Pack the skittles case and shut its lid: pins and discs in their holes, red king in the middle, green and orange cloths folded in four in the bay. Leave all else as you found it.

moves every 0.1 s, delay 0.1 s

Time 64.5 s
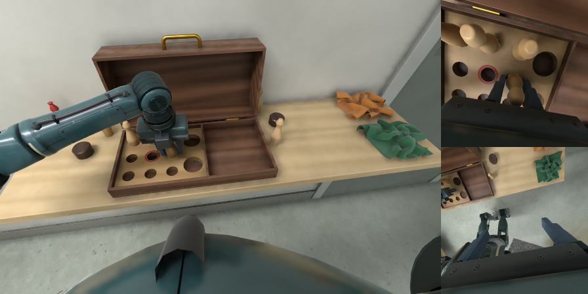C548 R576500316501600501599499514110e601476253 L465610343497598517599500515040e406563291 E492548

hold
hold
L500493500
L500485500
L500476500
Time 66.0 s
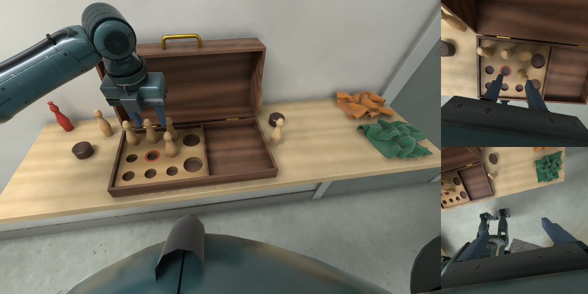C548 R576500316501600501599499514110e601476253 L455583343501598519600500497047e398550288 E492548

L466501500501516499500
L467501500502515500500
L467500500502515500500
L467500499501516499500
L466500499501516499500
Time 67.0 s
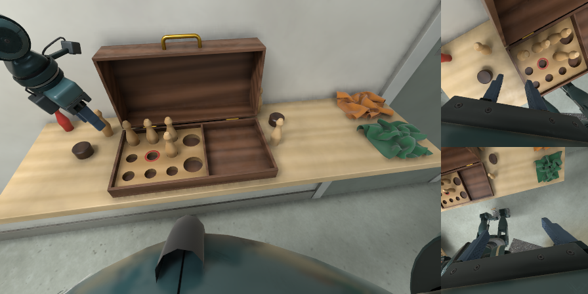C548 R576500316501600501599499514110e601476253 L420583343515597520582499443047e379549268 E492548

L477502514501515500500
L482503522502514500500
L486503530502513499500
L489504538501513499500
L493505541501512499500
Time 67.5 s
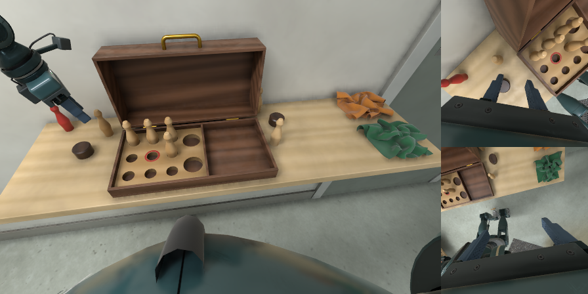C548 R576500316501600501599499514110e601476253 L410585355521596517565499424047e384549275 E492548

L496508538501511499500
L497511530502509500500
L498513518
L499513507
L500509501
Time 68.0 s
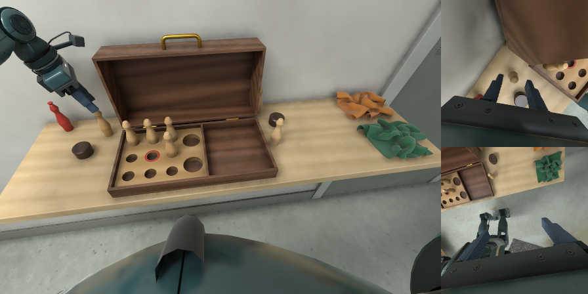C548 R576500316501600501599499514110e601476252 L409591368524596516555500416047e394549286 E492548

L500504500500500500500
L500500500
hold
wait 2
L500505500
L501511500
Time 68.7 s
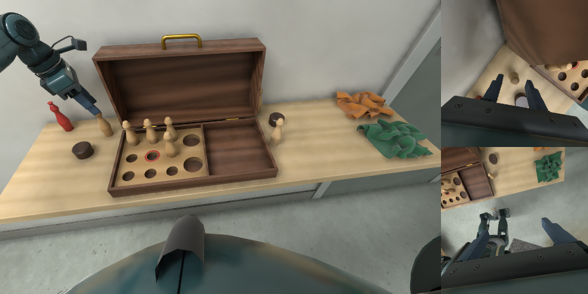C548 R576500316501600501599499514110e601476253 L409592368524596516555500416047e394550285 E492548

L501518500
L502521501
L502524501
L502524501e501506498
L502525500e501506499
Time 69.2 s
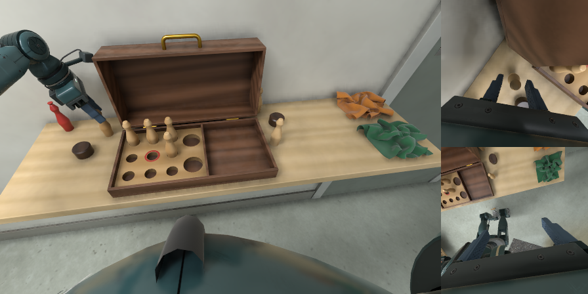C548 R576500316501600501599499514110e601476253 L409602368524596516555500416047e395555285 E492548

L501523500e502509499
L502520500
L501514500
L500507500
hold
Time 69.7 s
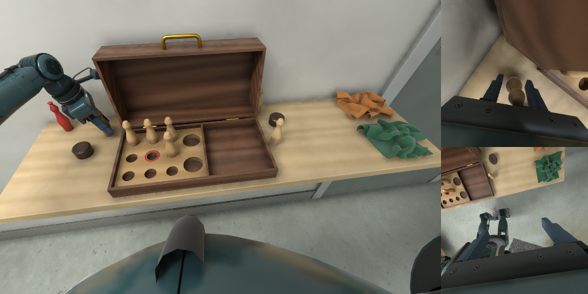C548 R576500316501600501599499514110e601476253 L410612368524596516555500416047e396558285 E492548

L500500500
L500500500500500500496
hold
hold
L500500500500500500496
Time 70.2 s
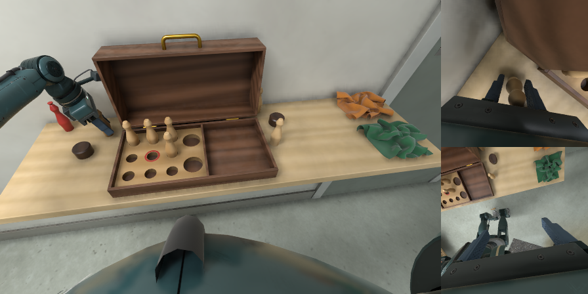C548 R576500316501600501599499514110e601476253 L410612368524596516555500416043e396558285 E492548

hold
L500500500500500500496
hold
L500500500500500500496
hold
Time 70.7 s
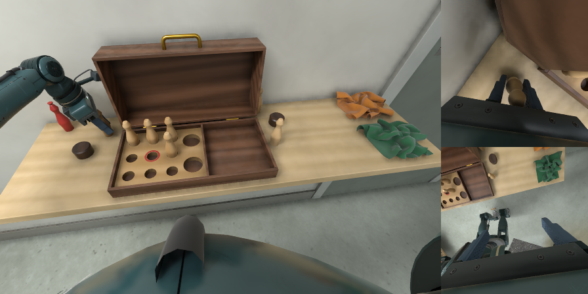C548 R576500316501600501599499514110e601476253 L410612368524596516555500416031e396558285 E492548

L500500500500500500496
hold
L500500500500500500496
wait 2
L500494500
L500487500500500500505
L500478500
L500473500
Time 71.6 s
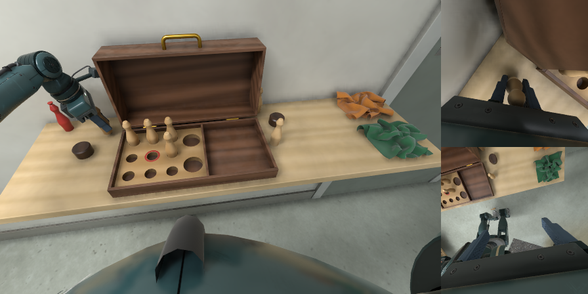C548 R576500316501600501599499514110e601476253 L410607368524596516555500416030e395556285 E492548

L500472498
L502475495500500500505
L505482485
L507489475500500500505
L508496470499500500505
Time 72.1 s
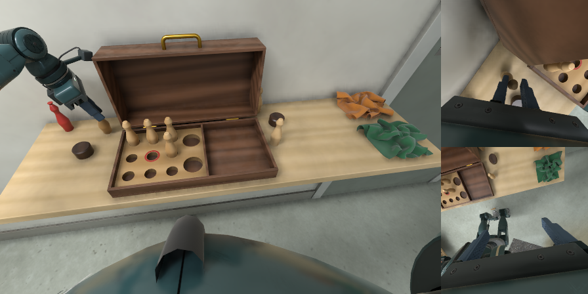C548 R576500316501600501599499514110e601476253 L412596362524596517555501417024e389554280 E492548

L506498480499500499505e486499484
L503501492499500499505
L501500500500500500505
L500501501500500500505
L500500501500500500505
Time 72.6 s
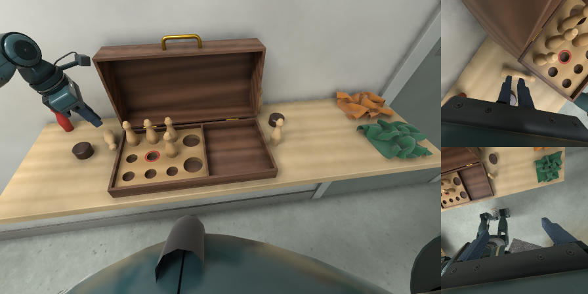C548 R576500316501600501599499514110e601476252 L414596357524596516555500417011e386554276 E492548

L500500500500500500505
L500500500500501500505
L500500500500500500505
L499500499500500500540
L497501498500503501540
